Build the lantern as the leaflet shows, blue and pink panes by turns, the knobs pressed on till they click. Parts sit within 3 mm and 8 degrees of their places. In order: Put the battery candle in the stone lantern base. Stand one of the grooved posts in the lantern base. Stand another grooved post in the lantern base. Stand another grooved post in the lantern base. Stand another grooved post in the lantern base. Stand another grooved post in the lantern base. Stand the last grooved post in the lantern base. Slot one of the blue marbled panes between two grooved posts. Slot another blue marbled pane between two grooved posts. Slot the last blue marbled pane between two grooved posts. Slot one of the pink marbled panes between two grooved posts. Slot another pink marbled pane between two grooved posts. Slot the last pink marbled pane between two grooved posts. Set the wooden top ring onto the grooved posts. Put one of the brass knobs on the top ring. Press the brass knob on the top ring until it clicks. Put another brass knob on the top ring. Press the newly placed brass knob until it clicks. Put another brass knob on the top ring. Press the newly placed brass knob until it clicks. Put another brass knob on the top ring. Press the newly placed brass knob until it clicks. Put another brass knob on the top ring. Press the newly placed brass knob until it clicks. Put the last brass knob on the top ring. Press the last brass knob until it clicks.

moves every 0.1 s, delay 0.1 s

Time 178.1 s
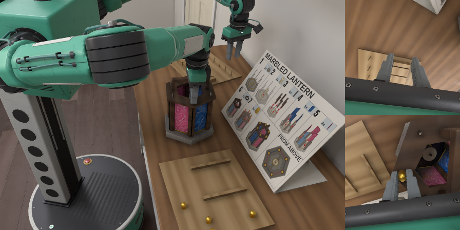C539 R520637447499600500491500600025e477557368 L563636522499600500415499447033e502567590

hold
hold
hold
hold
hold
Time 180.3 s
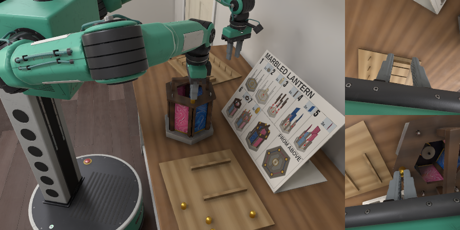C539 R519633447499600500491500600006e476555368 L563636522499600500415499447033e502568590

R499512499
R499511499500500501515
hold
hold
hold
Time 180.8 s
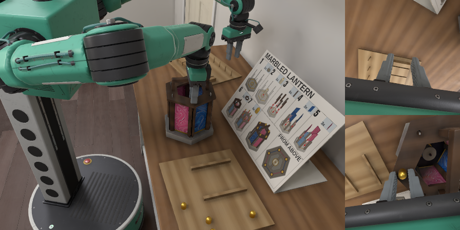C539 R520636447498600500492500600021e477556368 L563637522499600500415499447033e502568590

hold
hold
hold
R499500499500500500479
hold
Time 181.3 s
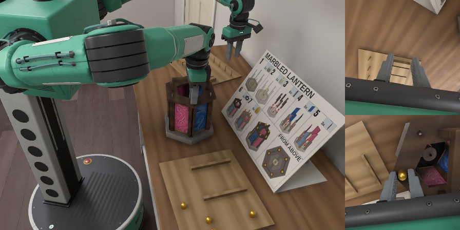C539 R519636447498600500492500600018e477556368 L563636522499600500415499447033e502568590

hold
hold
R499498499
R499497499
R499496499
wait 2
R499496499500500499510
R499496499500500499509
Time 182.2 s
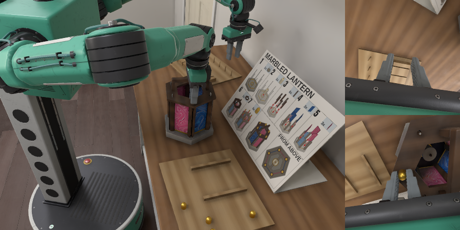C539 R519636447499600500491500600016e477556367 L563636522499600500415499447033e502568590

hold
hold
R499496500
R499487500
R498477494
